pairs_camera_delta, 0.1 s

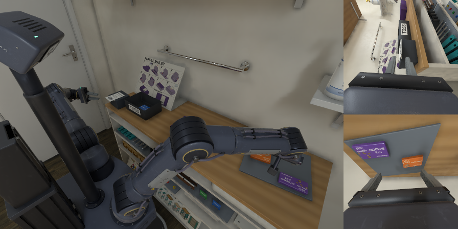R 425 167 683, 36 39 85, -81 -32 49, 110. L -533 -127 1199, 99 11 -9, -4 81 59, 25. Base. Camera 1433, -3 -82 -58

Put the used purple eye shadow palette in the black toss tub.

R: position x=+37 y=+39 z=-11 rotation rx=+0.4 ry=-0.4 rz=-0.6 | L: position x=+0 y=+0 z=+0 | base forward=+0 left=+0 turn_left=+0.0
